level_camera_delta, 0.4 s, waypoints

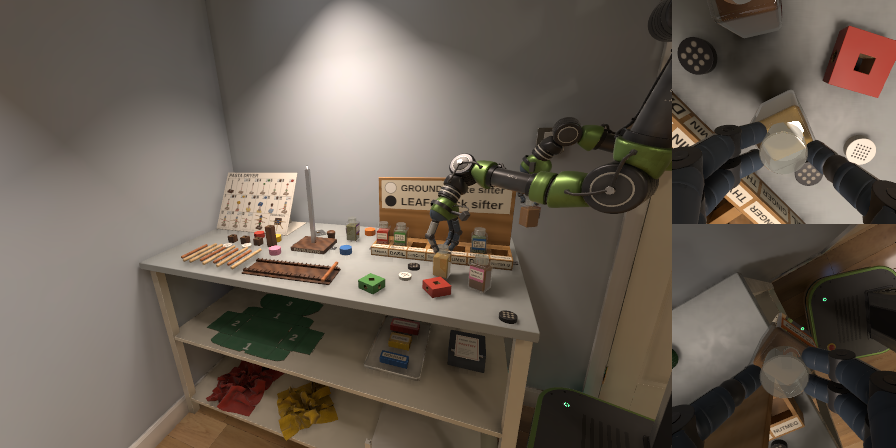R 656 294 1037, 0 100 0, 70 0 -71, 28, tips 0 -24 145, 12 22 146, -12 21 146. L 303 378 874, 0 100 0, -92 0 -39, 29, tips 0 24 146, 12 -22 148, -12 -21 147. Base. Camera 478, -2 31 95, 100 6 0

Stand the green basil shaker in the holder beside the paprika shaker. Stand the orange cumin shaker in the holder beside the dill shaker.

R501500500500499501485t500504499i500495499m500497499 L500492499500502500485t500493498i500505498m500505498 B500500500
